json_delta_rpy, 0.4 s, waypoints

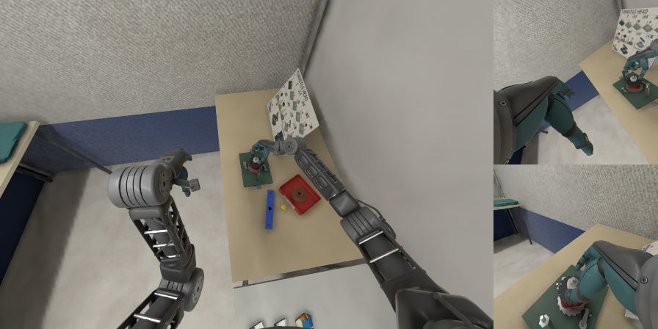R 622 -121 127, -16 46 -88, 94 33 0, 28, tips 15 17 124, 15 77 125, 6 43 74, -10 40 66. L 451 140 380, 0 0 -100, -100 0 0, 96, tips 15 12 123, 21 -106 124, 4 -106 125, -13 -107 122. Base. Head -9 63. Camera 223 -9 847, 45 -7 -89, -15 -99 0

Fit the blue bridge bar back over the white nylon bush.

{"right": {"position": {"x": -13.1, "y": -2.4, "z": 50.8}, "rotation": {"roll": -1.5, "pitch": -1.1, "yaw": 2.7}, "thumb": {"thumb_x": 0.1, "thumb_y": -0.6, "thumb_z": 0.0}, "middle": {"middle_x": 0.0, "middle_y": -0.2, "middle_z": 0.1}, "ring": {"ring_x": 0.0, "ring_y": -0.3, "ring_z": -0.4}}, "left": {"position": {"x": -0.1, "y": -0.4, "z": -0.1}}, "head": {"pan": 0.0, "tilt": -0.1}}
